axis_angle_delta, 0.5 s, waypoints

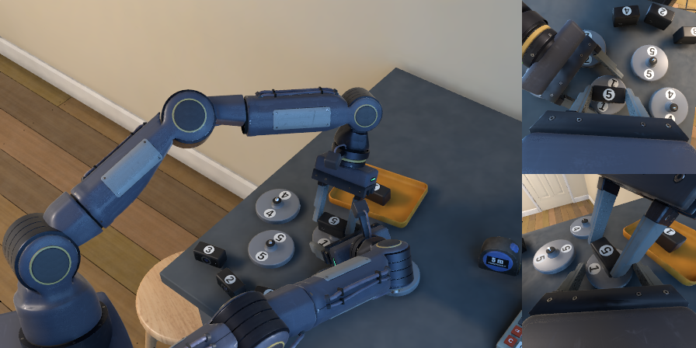R 585 247 888, -22 82 -52, 97 26 0, 89. L 582 256 925, -35 -35 -87, -71 71 0, 60. Camera 357 -824 2162, 7 71 -70, 97 -20 -11

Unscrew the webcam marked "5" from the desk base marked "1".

right position: 0.0 0.0 0.1; rotation: 0.86 0.43 0.28 0.1; gripper: 7.3
left position: -0.1 0.0 -0.1; rotation: 0.00 0.01 1.00 23.1; gripper: 4.6
